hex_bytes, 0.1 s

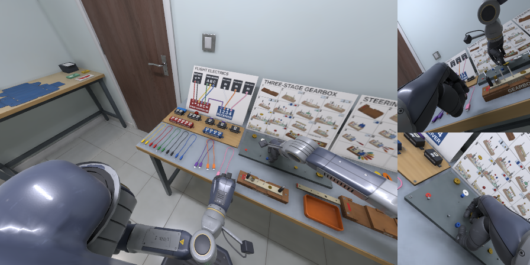R 342 535 377, 1 100 3, 29 -3 96, 10, tips 17 29 106, 18 65 108, 6 43 74, -10 40 66, -22 39 59. L 130 503 234, 39 65 66, -19 75 -63, 0, tips 21 -44 80, 18 -48 125, 6 -43 74, -10 -40 66, -22 -38 60. Base. Camera 573, 0 70 71, 100 0 0

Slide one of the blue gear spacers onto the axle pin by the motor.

8007FD83F800800800E55800800800800800800800800800800800800800800800800800800800800800FFF800800800800800800800800800800800800800800800800800800
